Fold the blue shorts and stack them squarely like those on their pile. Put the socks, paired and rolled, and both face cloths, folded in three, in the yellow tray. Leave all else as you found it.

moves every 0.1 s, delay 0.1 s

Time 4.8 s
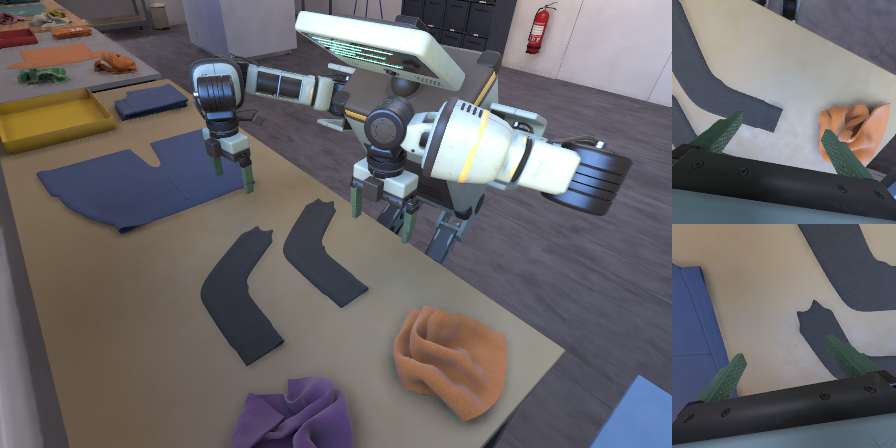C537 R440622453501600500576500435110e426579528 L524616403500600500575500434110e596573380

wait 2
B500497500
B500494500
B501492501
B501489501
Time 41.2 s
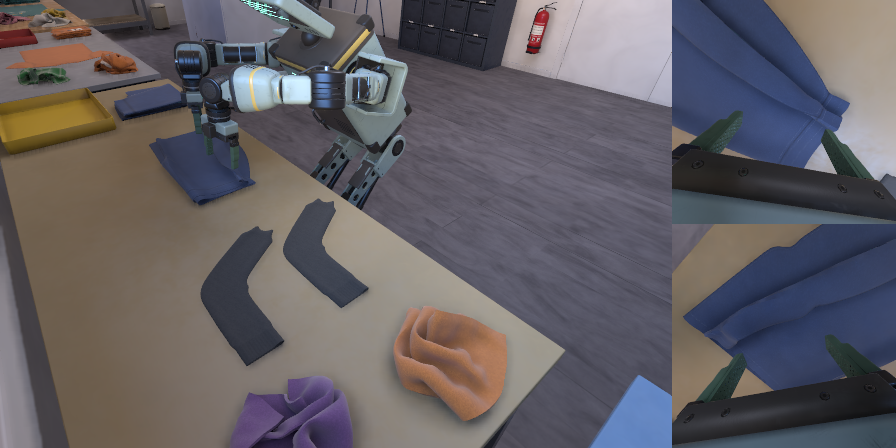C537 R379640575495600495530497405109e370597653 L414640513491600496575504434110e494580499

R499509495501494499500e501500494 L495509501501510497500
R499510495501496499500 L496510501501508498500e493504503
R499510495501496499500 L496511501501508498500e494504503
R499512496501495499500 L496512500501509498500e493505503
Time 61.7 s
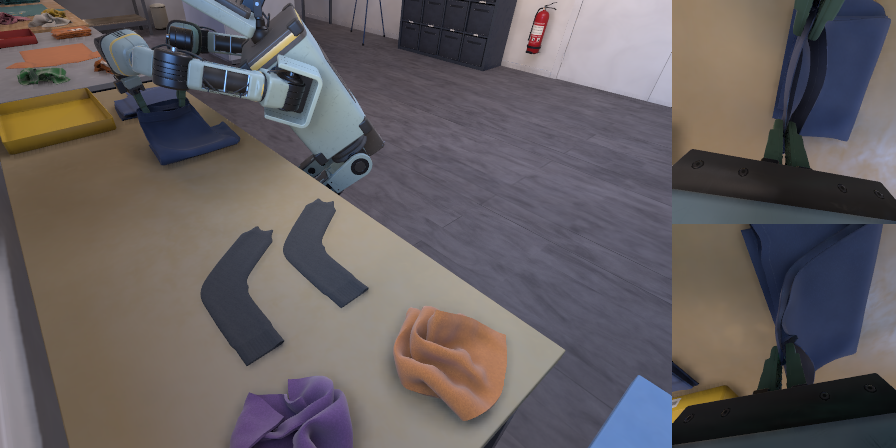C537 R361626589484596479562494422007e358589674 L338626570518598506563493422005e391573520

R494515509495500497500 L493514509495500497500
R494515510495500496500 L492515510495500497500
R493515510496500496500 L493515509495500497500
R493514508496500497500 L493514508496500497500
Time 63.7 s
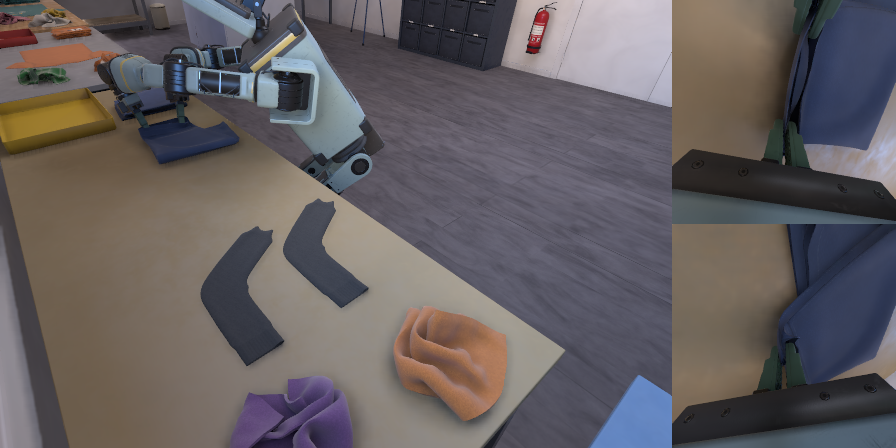C537 R352648600502590456558463428007e361613700 L329648582537591482558463428005e378592559

R499500501501500501503 L499500501502500502505
R498500503503500502509 L498500502504500503514
R498500503505500503500 L497500503504500503500
R497500504505500504516 L497500504504500503519
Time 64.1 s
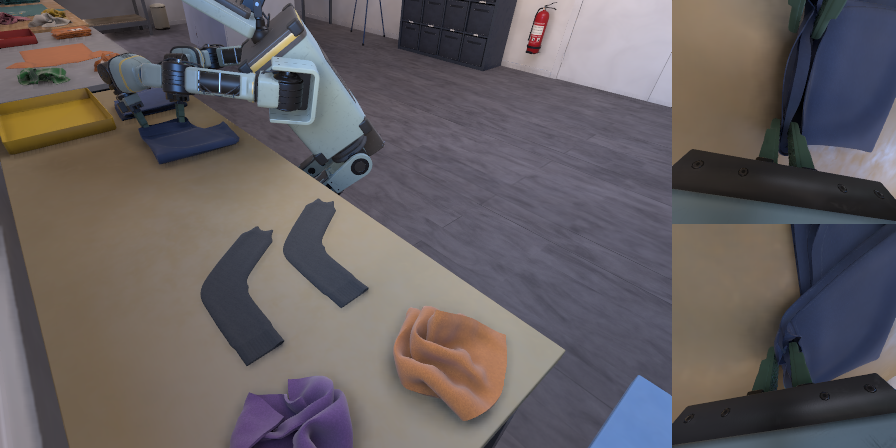C537 R352648601501590457559465427016e361613700 L328648582534593485559466427013e378591557

R496500505504500504500 L497500505504500503500
R496500505504500503500 L496499505505500503503
R495500506505500504503 L495500506506500504500
R494499507506500505505 L495501506506500505500
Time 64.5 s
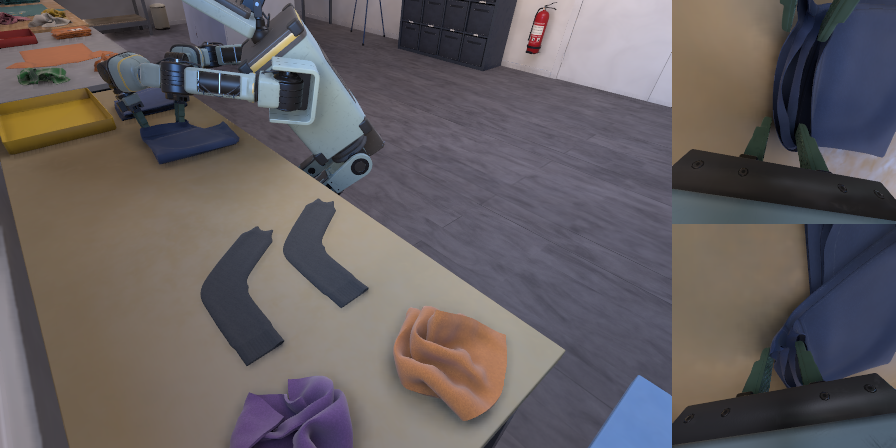C537 R351648603496593464560473425032e360610699 L327648584530595491560474425035e379590554

R494499508507501505500 L494501507506500506500
R494500508507501505503 L493500508506500506505
R494500507507500505500 L494500507507500505500
R496499505506500505500 L495499506507500505503
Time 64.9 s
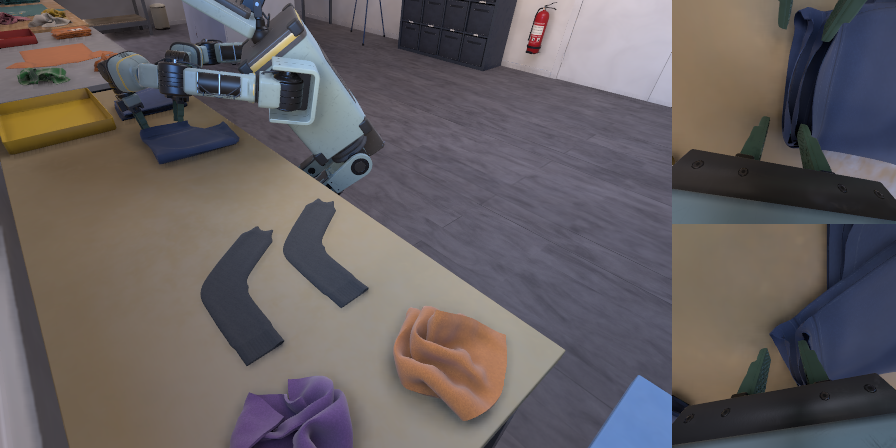C537 R347648607487596474562487422040e360607698 L324648588521598501562487423040e379589549

R498496503506500504500 L497496503506500504500
R499492502505500504505 L499492501505500504500e502491487
R499488501505500504500 L500487501505500504500
R500483500505500504500 L500483501504500504505
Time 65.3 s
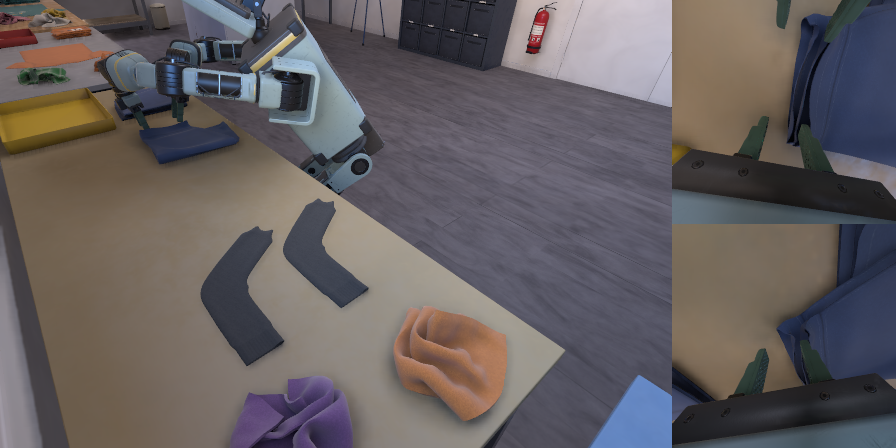C537 R346646608481597482562498422045e359604695 L323646589515598509562498422043e380587544

R500481500504500503500e499482493 L500481500504500503500
R499481501504500503505 L500480500505500503500
R500483501505500503500 L500483501505500503500
R500487500504500503500 L500487501504500503500
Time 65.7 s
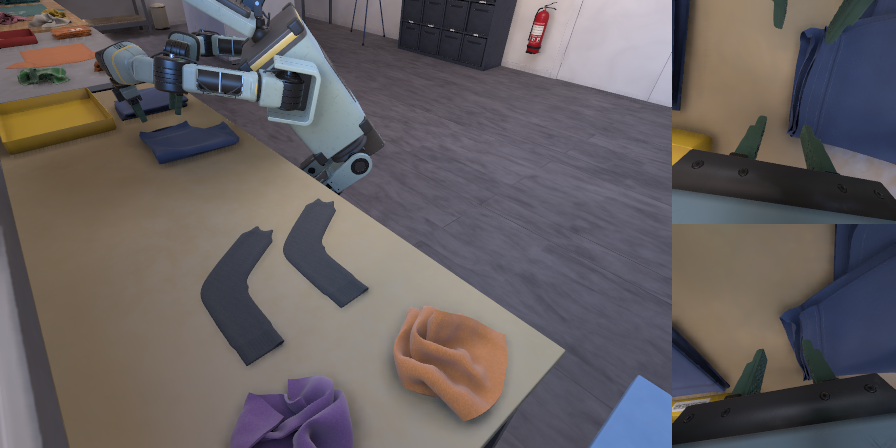C537 R346638608476596488562506422050e359596692 L323637589509598516562507422048e382582538

R499492500503500502500 L499492501503500502500
R500497500501500501500 L499498500501500501503
R500500500 L500501500
hold
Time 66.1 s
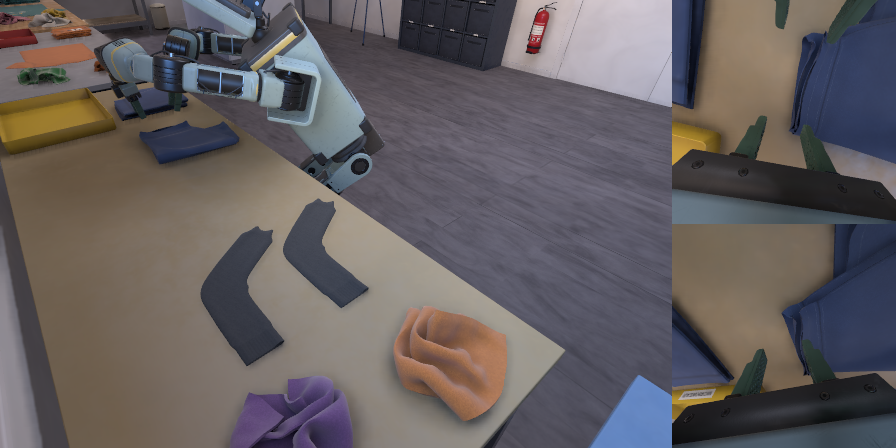C537 R346635608473596492562510422050e358593690 L323635590507598519562511422051e383581536

hold
hold
R504500497502501499500 L500500495500501501500
R508500493504502498500 L501500490500501503500
R511500488504502497500 L501500484500500504500
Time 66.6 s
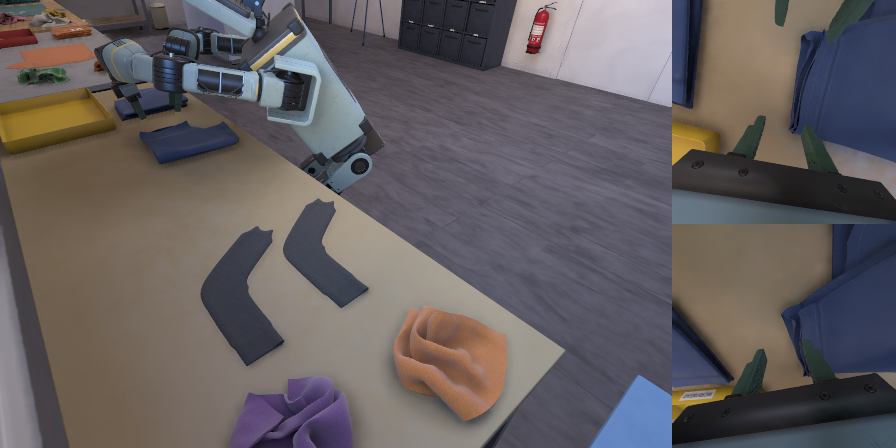C537 R347635608474596494561511422050e358593689 L323635588506598519561511422051e383581535

R513500486504502497503 L502500481499501504503
R514499484505502497500 L502500479499501504500
R516499483505502497500 L502499477500501503500
R517500482504502497500e502489475 L503499476500501503500
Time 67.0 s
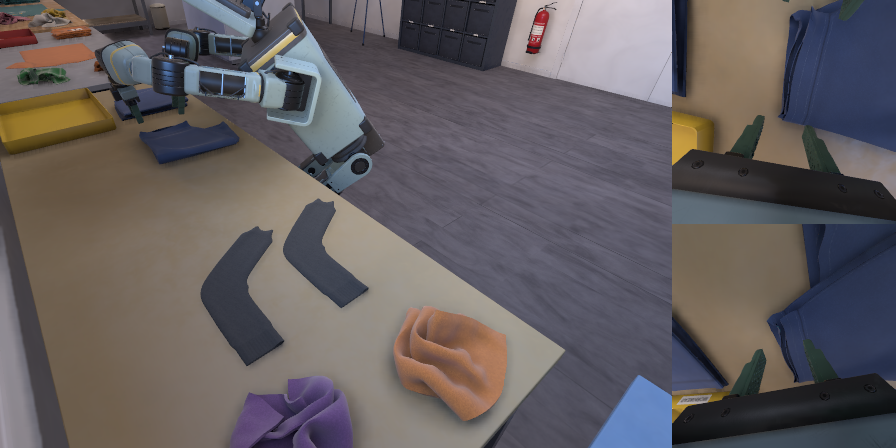C537 R353635601479598501560514421053e358592679 L324635580500598518560514421054e386580526

R517500482504502497500e504482475 L503499476500501504500e511496478
R517499482504502497500e505485474 L503499476500501504500
R517498482504502497503e505488474 L502498477500501504500
R515500484505502497500 L502501478499501503500
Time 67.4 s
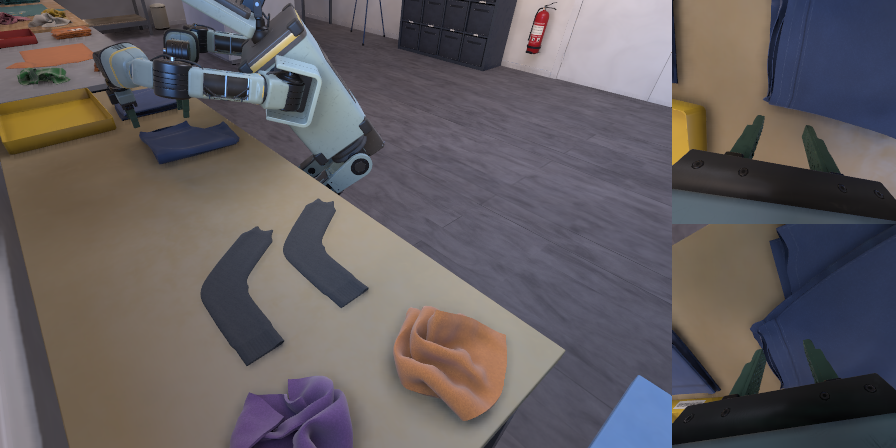C537 R360634594482598507558516420053e360586667 L325634571495598518558518420054e391579516

R513499486504502497500 L502500481499500503503
R512501489504502497500 L501501484499500504500
R510500491504502498500e507489484 L501499488500501504500
R505499495503502499500 L501499493
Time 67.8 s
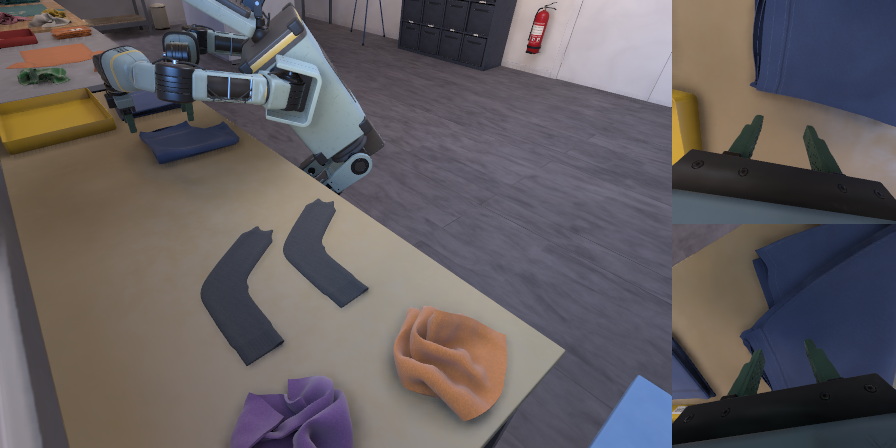C537 R367634588488598515556520419056e362585657 L326634562489598517556520420057e395579509

hold
hold
hold
B499501500
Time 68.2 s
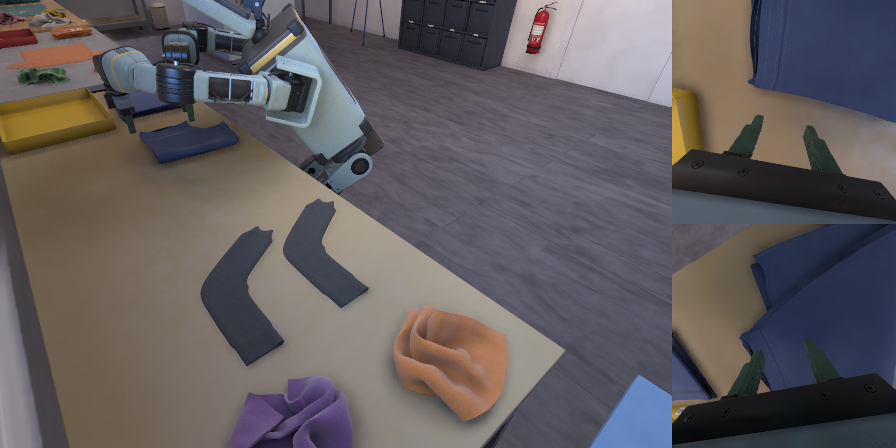C537 R367634587488598517555521419056e364582654 L326634561488598517555521419057e396579508

B492504503
B479510508
B466517512
B456522515
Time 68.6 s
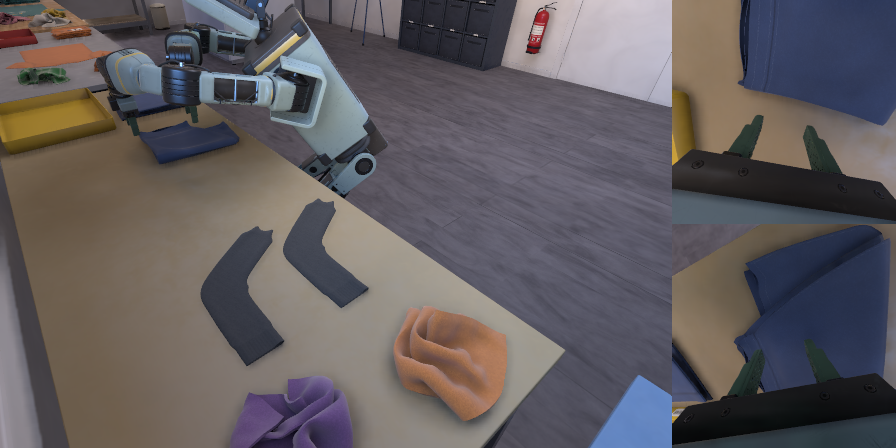C537 R373634584488598517556521420056e367582652 L332635557489598517557521420057e401579506

B452524517
B454523517
B462519514
B475512509
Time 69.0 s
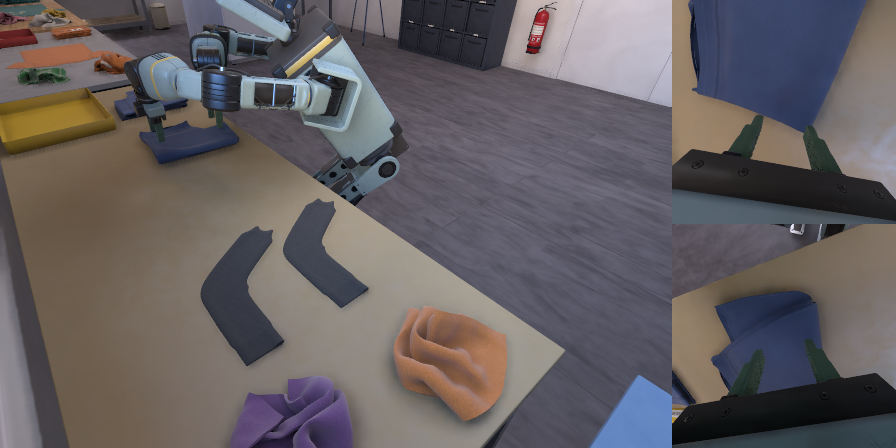C537 R395634573487598517560521423056e387582641 L355634544487598517560521423057e428579496

B489505504
hold
R497502501
hold
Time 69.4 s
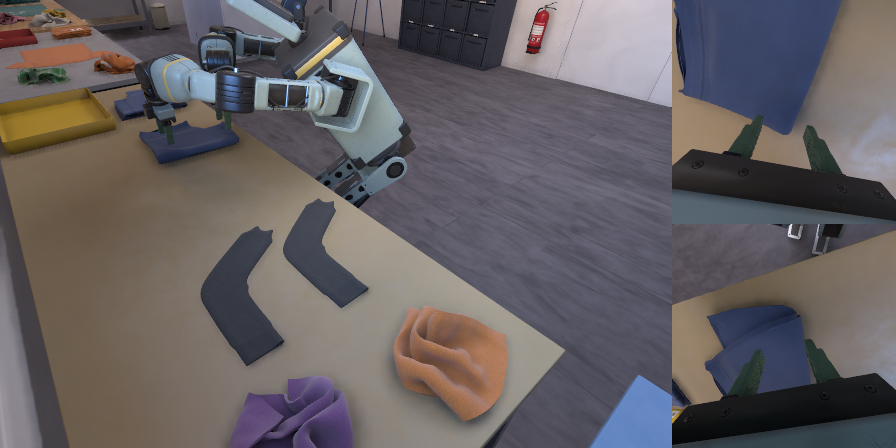C537 R403634570487598516561521423056e394582637 L364634540487598516561521424057e438579493

hold
hold
hold
R500507499 L499508500500500500497
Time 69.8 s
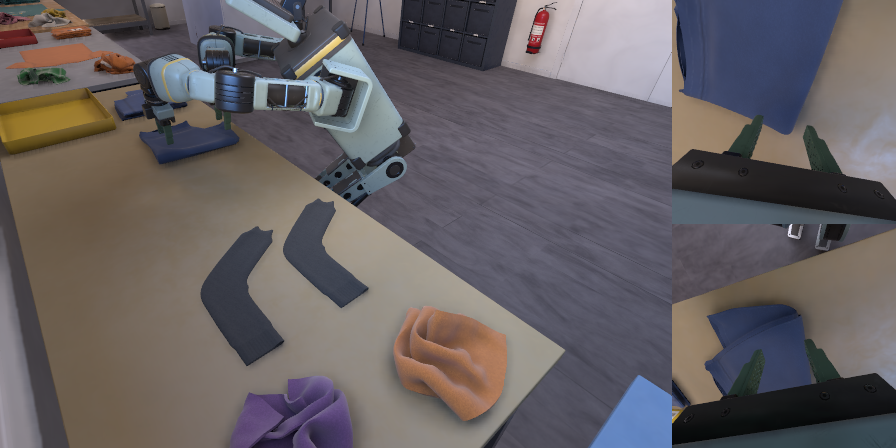C537 R403634570487598516561521423056e394582637 L364634540487598516561521424057e437579493

R501515498501500500497 L499515500
R501521497 L499522499
R501523496 L499523499501500501500
R501521497500500501500 L499522499
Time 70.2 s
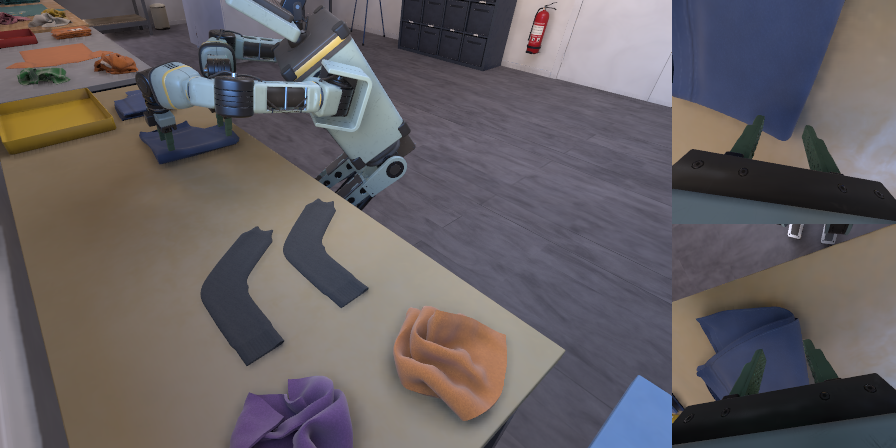C537 R403641569487598517561522424053e394585636 L363641540487598517561521424054e437582493

R501518498 L499518500
R500514500 L499514500
R500510500 L499510500
R500507500 L500508500
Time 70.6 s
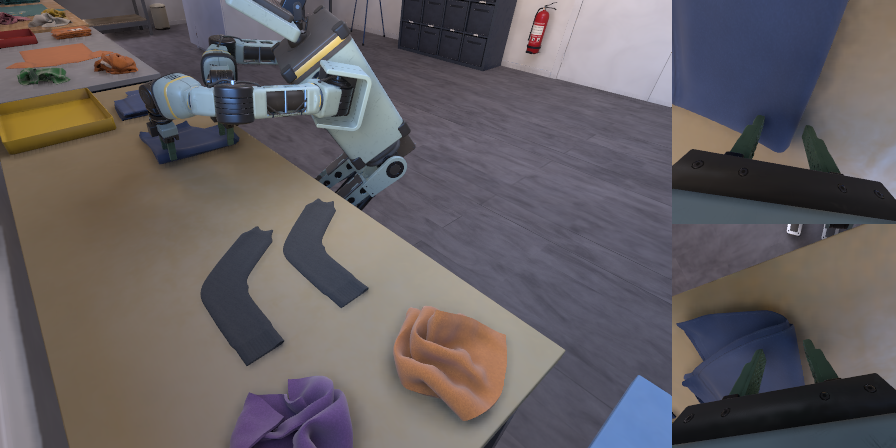C537 R403648568486597517561522424053e393589634 L363648540486598517561522424054e437586492

R500506500 L500507500
R500506501 L500506500
R499506501 L499505500
R499505500 L500504500
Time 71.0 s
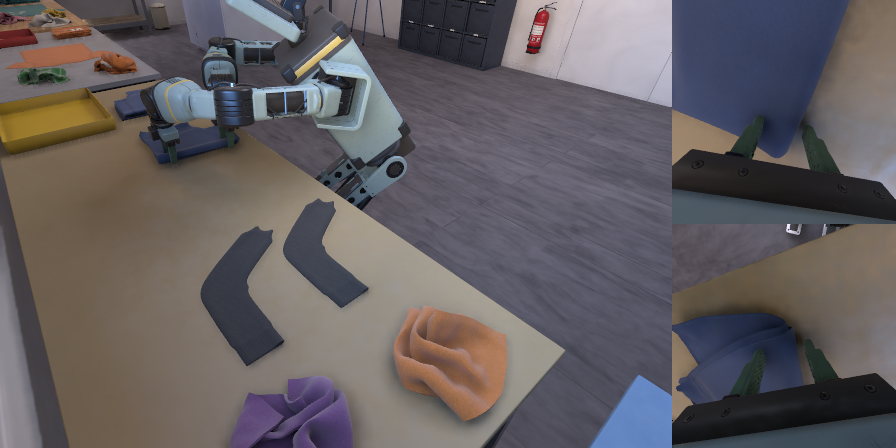C537 R403651569486598517561522424053e393591634 L363651540486597517561522424054e436588492

R500504500 L500504500
R500503500 L500504500
R500503500
L500502500
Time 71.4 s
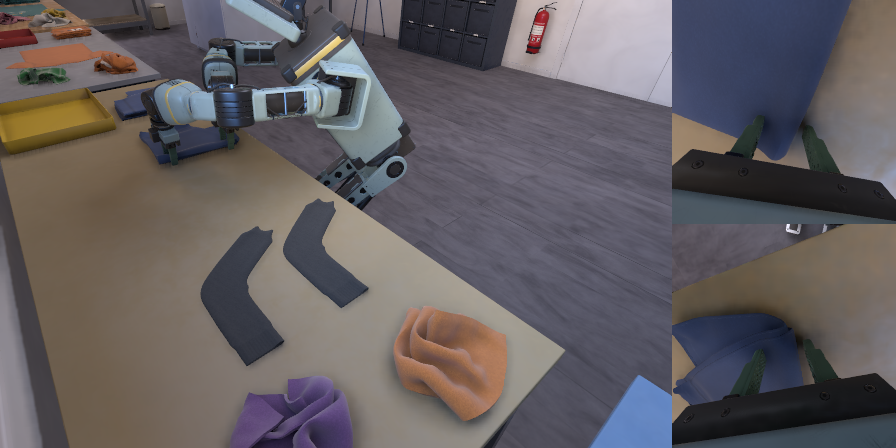C537 R403652569486598517561522424052e393592635 L363653540486597517561522424054e436589492

R500503501501500500500
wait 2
R499503501501500501495 L499502501501500501494
R498503502502500502490 L498502502502500502489
R498502503503500502500e502495497 L497502503503500502500
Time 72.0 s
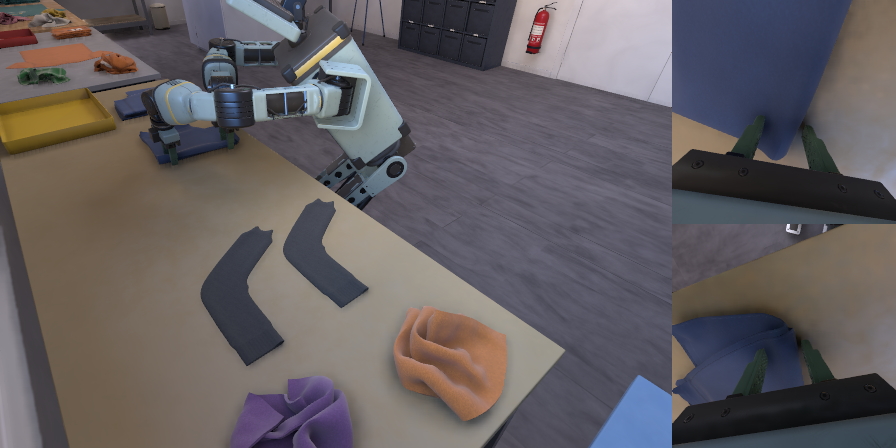C537 R403652569486597518561523424043e393592634 L363653541485597518561523424045e436589492

R497502504504500502494 L497501503503500502494
R497502504504499503500 L497501503503500502500
R497502504504499503494 L498501502503500502495
R496502504504500503500 L497501503503500503500
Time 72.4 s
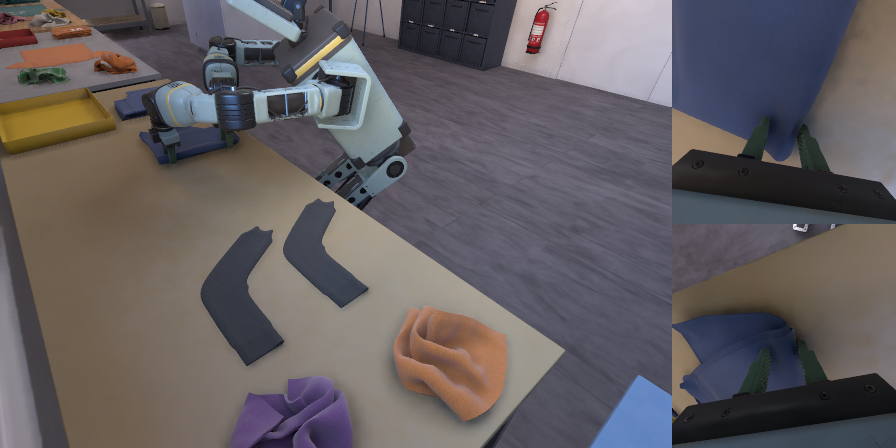C537 R403652570482596522560528425032e394590633 L362653541483596522560528425033e437590491

R496502504504500503495 L497501503504500503494
R496502504505500504500 L497501504505500504500
R497502504506500504494 L498501502505500504495
R497502504506500505500 L497501502505500504500
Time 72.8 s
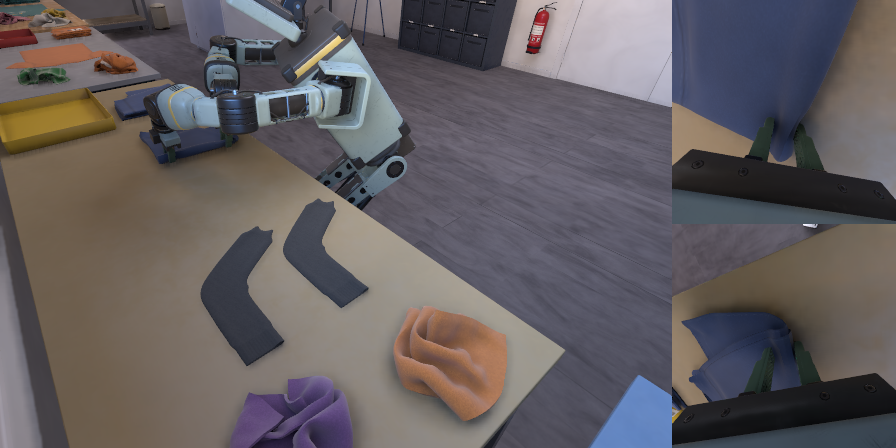C537 R402652570479594526559534427029e395589631 L361653543479594527559534427028e438591489

R497502504506500505490 L497501503506500504490
R496502504506500505490 L497501503506500505490
R497501503505500504492e503505493 L498501502505500504492
R499501502503500502492 L498501501503500502492
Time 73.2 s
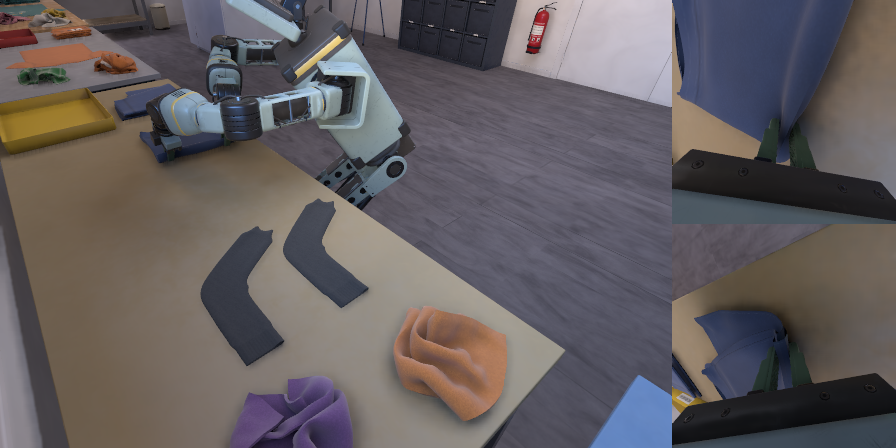C537 R401652572472589535556545430013e397589627 L360652544472589535556545430012e441594486

R500502501501500500493 L499502500501500501495
R499502500501500500494 L499502499500500500495
R500502500500500500494 L499503499499500500495
hold
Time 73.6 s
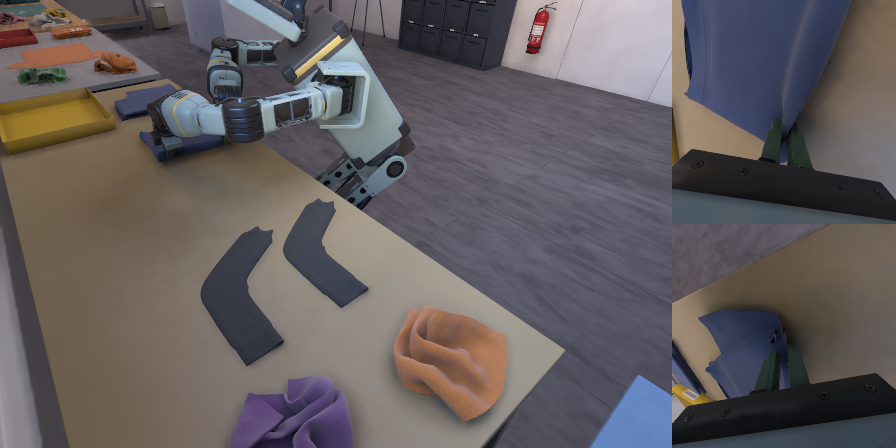C537 R401652572470588537555547431012e398590626 L360652544471588538555548431009e442595485

hold
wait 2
R498497502e500494501 L498499500e498496502
R497493503e500489503 L497494501e498491503
R496489504e500488504 L496489501499499499500e497492504
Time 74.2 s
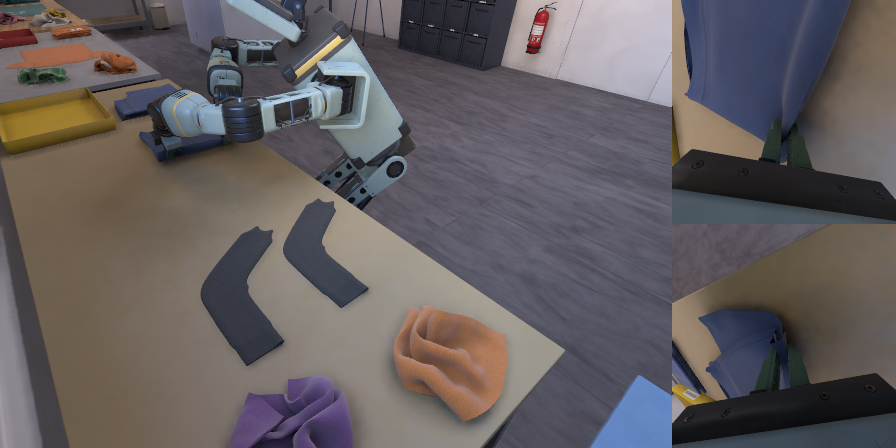C537 R400652572470588536555547431012e398589626 L360651544470588537555548431009e442594485

R496486504500499500500e501484504 L496486502e497493504
R496483504e501482506 L495482503500499500500
R495480504500499500500e502480506 L495480503
R494479505e503478506 L495479503500499501500
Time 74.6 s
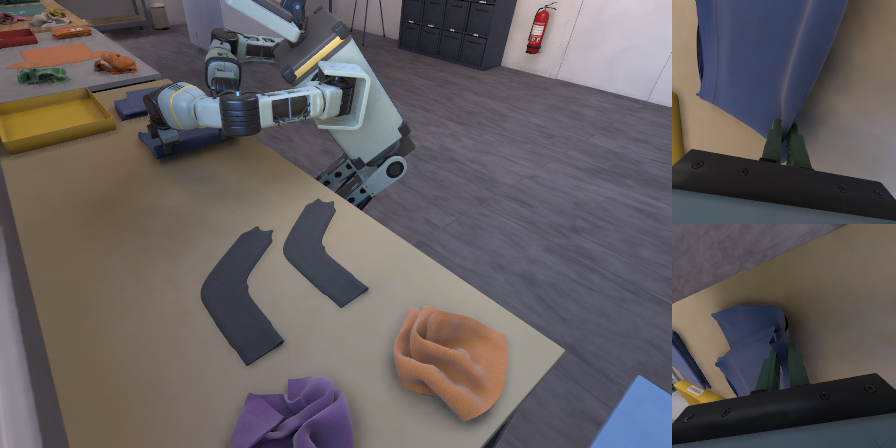C537 R399647574470588536556547432012e398582628 L359647545471589536556547431008e441591487

R494479506501499500500e503480507 L495479503500498500500
R494479506501498500500e501485509 L495477504
R493478506e500488509 L494477504500498500500
R493479506500499500500e500489509 L494478503
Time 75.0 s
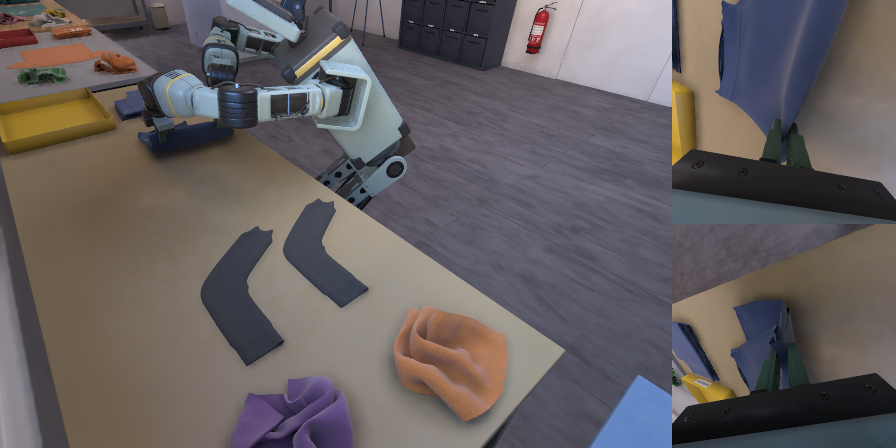C537 R396638576469588536557547433012e399574632 L356638546470588536557547433008e439586489

R493479505500498500500e500490509 L495479503500498500500
R492479506e500490509 L494479503
R492479506500498500500e501489508 L494479503501498501500
R491478506501497500500 L494478502501497501500
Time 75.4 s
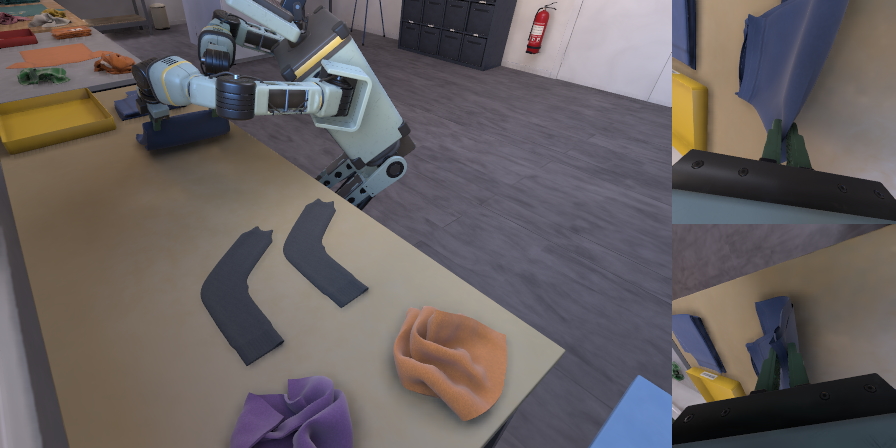C537 R392627579469588535559547434012e399569636 L354627548469589535559546434008e438582492

R490477507501496501500 L494477501501496501500
R489476507501496501500 L493475501501496501500
R488476507501496501500 L493475502501495501500
R487476507501495501500 L493476501501495501500
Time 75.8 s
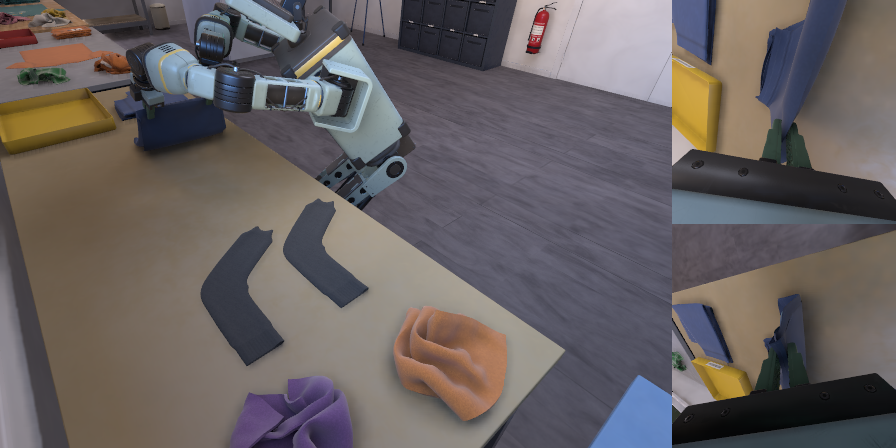C537 R388617581466588534562548438012e399565640 L351617549466588534562548438008e437578494

R486477507501495501500 L493476500501495501500
R486477507502495502500 L492476500501494501500
R486478507502494502500e504488509 L492477500501494502500
R486479507501494501500 L493479500501494502500
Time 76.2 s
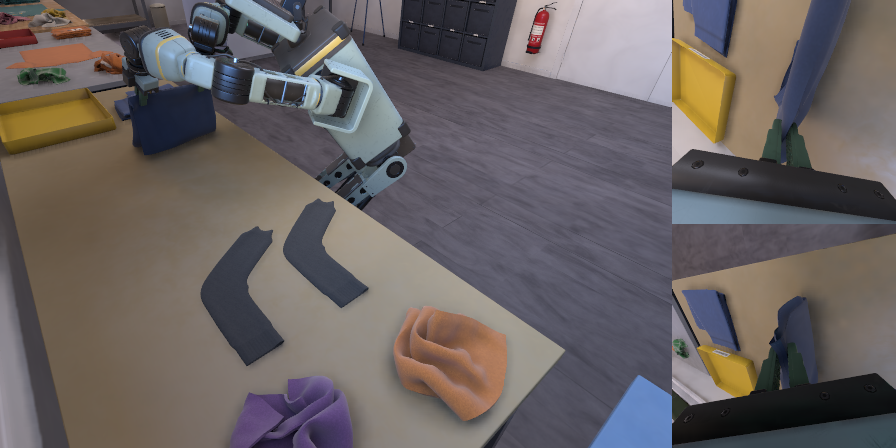C537 R382607584462587533566550444012e400561644 L347607549463587533566550444008e436573498

R485480507501494501500 L493480499501494502500
R485483506501494502500 L493482499502493502500
R485484506501494502500 L493484499502493502500
R485486506501493502500 L493486498501493502500
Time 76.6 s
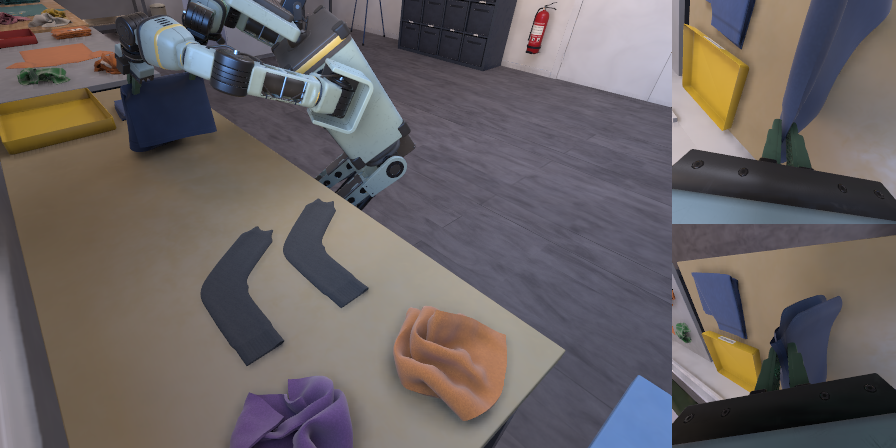C537 R376599587458586530570552450012e401557648 L344599549458585530569552450008e436570501

R483487506502493502500 L494487498501493502500
R482488506502493502500 L494488498501492502500
R481489505501492502500 L493489497501491502500
R480489505501490503500 L493488497502491503500
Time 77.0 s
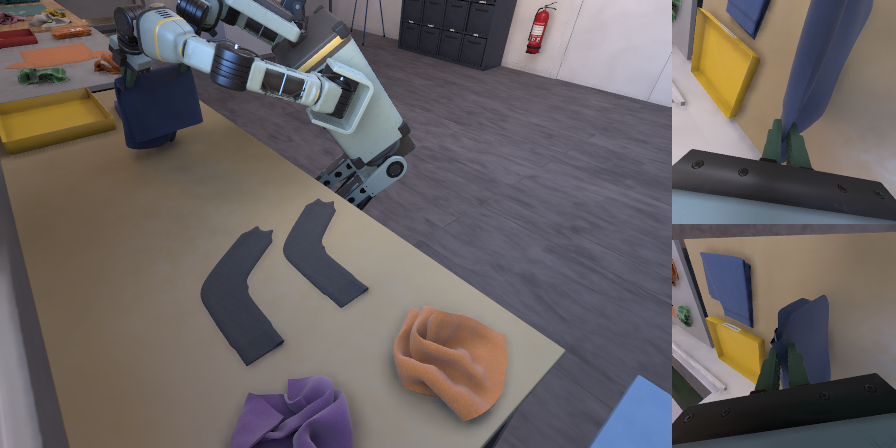C537 R368593589452584527573555459012e401556652 L341593548452584526573555460008e435567503

R479489505501490503500 L493488496502490503500e503490504
R478489505501490503500 L494489495501489503500
R477489505501489503500 L494489496501489503500
R476490504501489504500 L494490496501489503500
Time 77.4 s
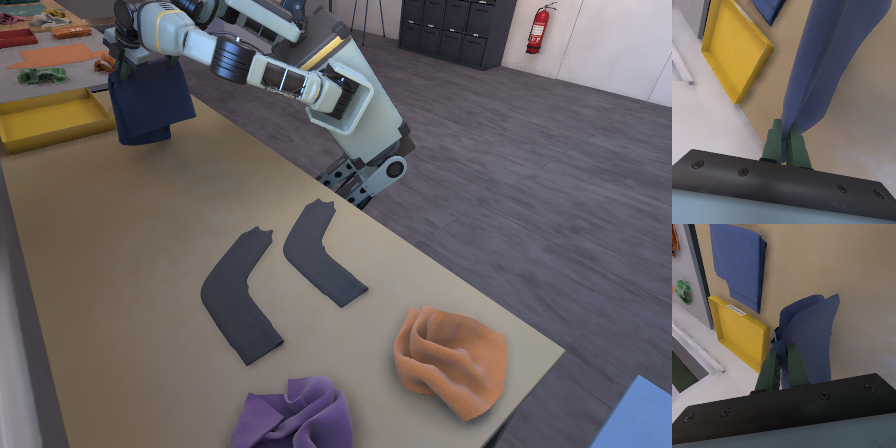C537 R360589591447582521576557470012e400556656 L338589547446582521576558470008e436563505

R476491503502489504500 L494490496501488503500
R476491503501489504500 L494490496501488504500
R475491503501489504500 L495491497501488504500
R475491502501488503500 L495491497500488503500
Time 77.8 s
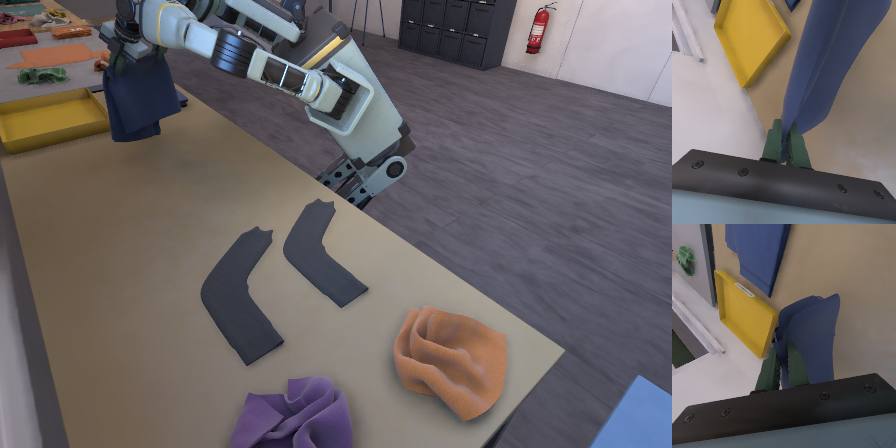C537 R348584592439578511577562486012e399556660 L335584545439578512577562486008e437560507

R476492501500488503500 L495491497500488503500
R476493501500489504500 L496492497500489504500e497500504
R477493501500490504500 L496493498500489504500
R478493500500490503500 L496494498500489503500
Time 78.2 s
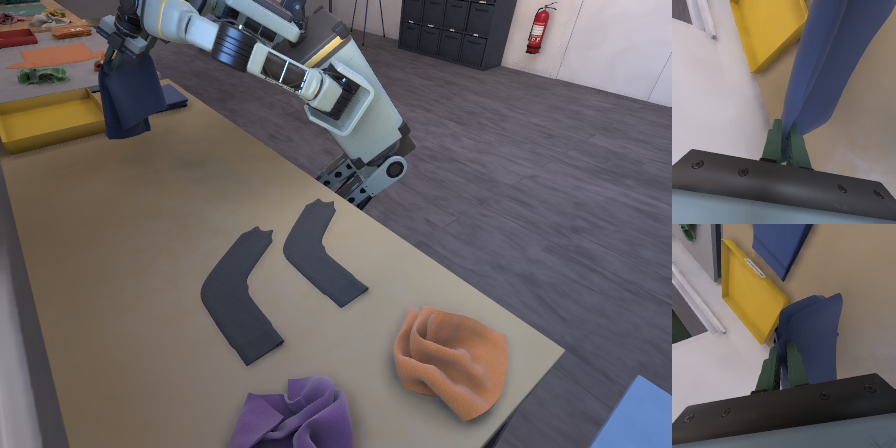C537 R337581593434575501575566500011e397558664 L333580544434575501575566499008e436558510

R479493500500490503500 L496493499500490503500
R479494500500491503500 L496493499500491503500e496500508
R481495500499492503500 L497493499500491503500e495502507
R483495499499492503500 L497494499500492503500
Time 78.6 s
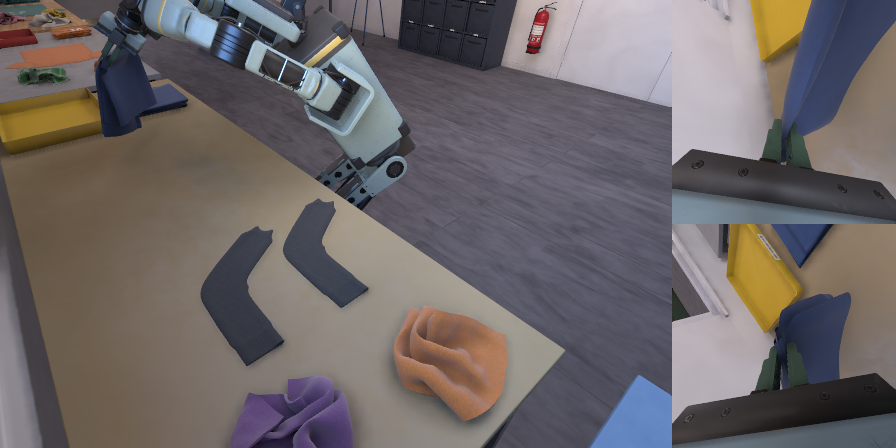C537 R328578592432572491572569511011e396561665 L331578544431572491571569510008e435557514

R485495500500493502500 L497495500499493502500
R487496500500494502500 L498496500499493502500
R489497500499495502500 L498496499500494502500
R494498500 L499497499500497501500
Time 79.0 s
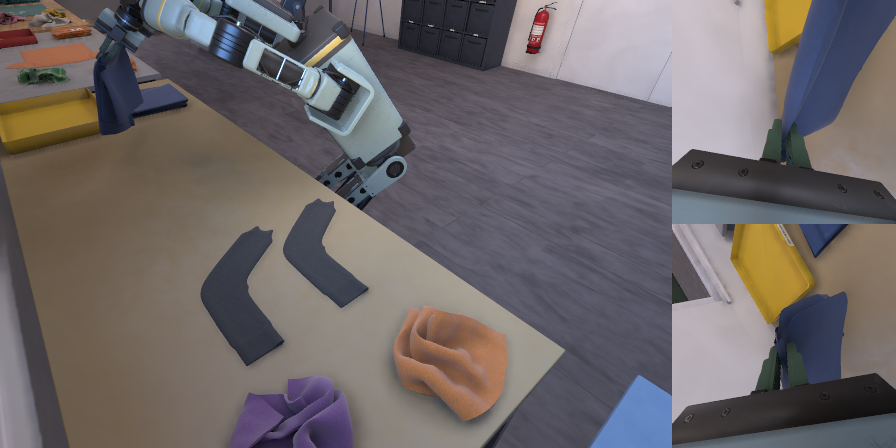C537 R321576592431570482568571518011e395562665 L330576544431570482568572517008e434557518

R498499501
L501499499
hold
R500500501
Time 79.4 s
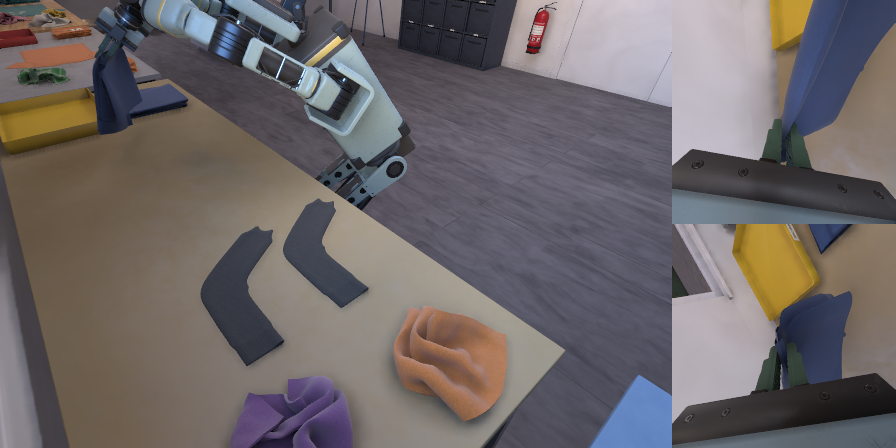C537 R320575592431569480567572519011e395563666 L330575544431569480567572519008e433556519

hold
B501499500
B501497501
B500495502
